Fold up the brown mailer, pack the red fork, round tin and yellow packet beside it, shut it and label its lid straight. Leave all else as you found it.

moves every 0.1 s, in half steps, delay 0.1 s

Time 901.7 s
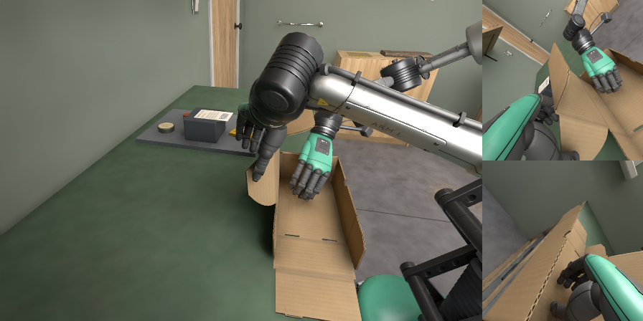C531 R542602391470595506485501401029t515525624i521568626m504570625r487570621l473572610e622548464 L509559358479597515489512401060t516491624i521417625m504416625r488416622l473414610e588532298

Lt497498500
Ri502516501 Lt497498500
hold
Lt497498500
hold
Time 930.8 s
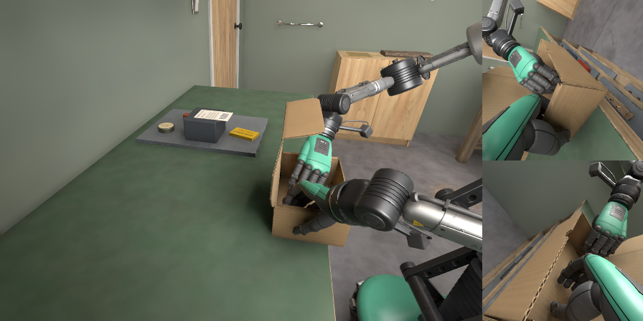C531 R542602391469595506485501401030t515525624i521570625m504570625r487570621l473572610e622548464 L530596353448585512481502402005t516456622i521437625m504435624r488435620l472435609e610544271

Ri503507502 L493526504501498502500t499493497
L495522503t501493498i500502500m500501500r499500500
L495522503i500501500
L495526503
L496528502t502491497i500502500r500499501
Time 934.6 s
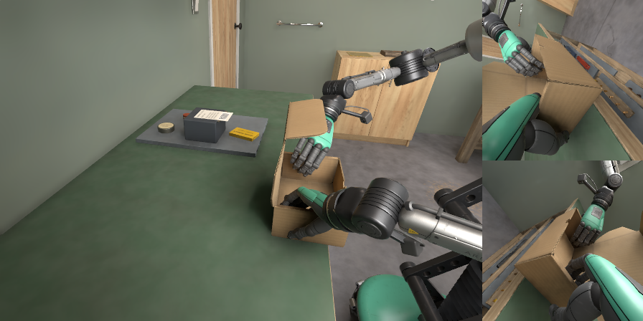C531 R545595409460591504481496402040t515520624i521574625m504575625r487575622l473577610e635544478 L528599354447584511482501402005t513456623i520437625m504436624r487436621l472436609e610546272

hold
R500498500499502503500t500504500i500495500m500496500r500495500l500496500
R499494498 L502508499
R501492497499502503500t500504500i500495500m500496500r500495500
R501492497t500504500i500495500m500496500r500495500l500496500 L500506500
R500496500i500496500m500496500r500495500l500496500
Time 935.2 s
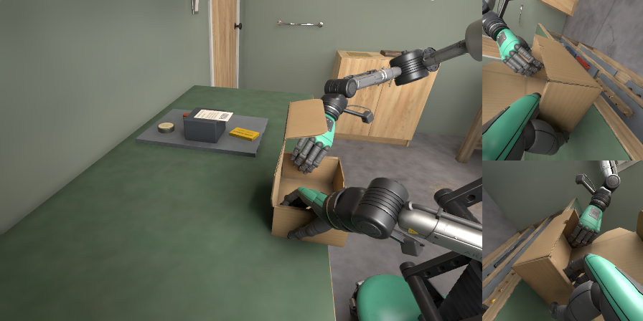C531 R545594409458591504480495402031t516524624i521569625m504570625r487569622l473573610e635544478 L528599354447584511482501402005t513456623i520437625m504436624r487436621l472436609e610546272

Rt499504500i500495500m500496500r500495500l500495500
Rt499504500i500495500m500496500r500495500l500495500
Rt500504500i500495500m500496500r500495500l500494500 L502506499
Rt500504500i500495500m500496500r500495500l500494500
R500498500t500504500i500495500m500496500r500495500l500494500 L502504499
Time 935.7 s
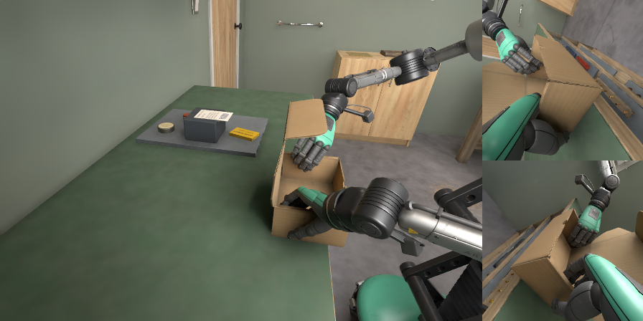C531 R545593409458591504480495402018t515529624i521561625m504564625r487561622l473564610e635544478 L528599354447584511482501402005t513456623i520437625m504436624r487436621l472436609e610545272

R500488500t500504500i500495500m500496500r500495500l500494500 L502494499
R500476500t500504500i500495500m500496500r500495500l500494500 L500480500
R498460501t500504500i500494500m500496500r500500499l500494500 L498462501t504484493i500509497m500504499r500502500
R496450502t499500500i500499500m500496500 L498450501
R488446506500496500500t500500499m500496500l500499499e485478506 L492446502500496500500
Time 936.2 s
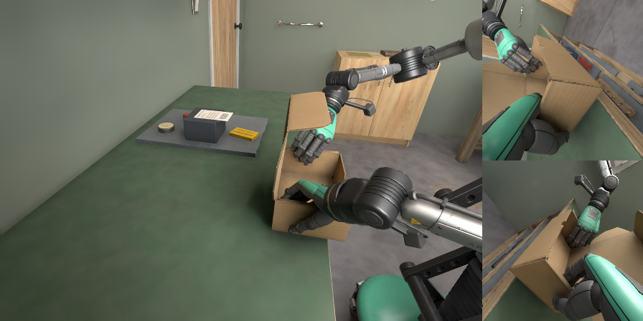C531 R544587409458591504480495402008t515533625i521555626m504557625r487557622l472556610e635542479 L528594354447584511482501402005t513456623i521437625m504436624r487436622l473436609e610544271

R476448510498494501500m500495500e479478502 L487448505500494500500t503487495i500508498m500503499
R464452514498492501500t500507499i499494499m500500499l500498499 L481452508500492500500t503485494i500509497r501503499
R462456513500490500500t501514497i499490497m500498498l500499500 L480456508502490499500
R465462511500492500500t502520493i499487495m500495497r501499500 L481464508502490499500
R475472509500494500500t502520492l501498499 L487472505
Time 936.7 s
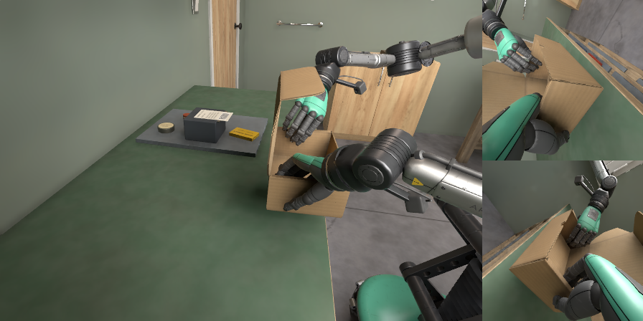C531 R537574411458591501487495401005t515535624i521555626m504556625r487558621l472556609e629538478 L524581355447584507489501401005t513456623i521437625m504436625r488436622l473436609e607541271

R487484505t502520493i499487495m500494498 L495484503500498500500
Ri499486495r500499500 L499494503501498502500
Rm501494497
Rr500498499l501499500 L502500499
hold
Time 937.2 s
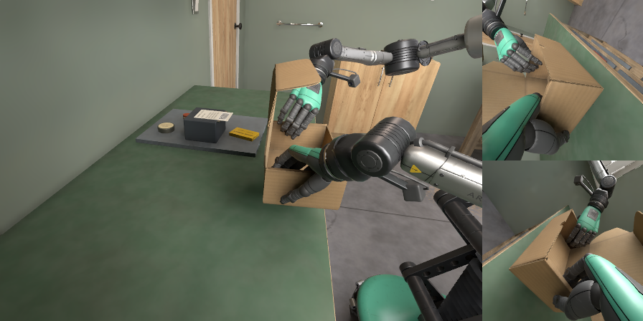C531 R534572412458591500489495401004t515535624i522554626m504556625r488557621l472555609e626536477 L523579356446584506491501400005t513456623i521437625m504436625r488436622l473436609e605540272

hold
R503500501 L502498499
L503498496
L501498497
hold
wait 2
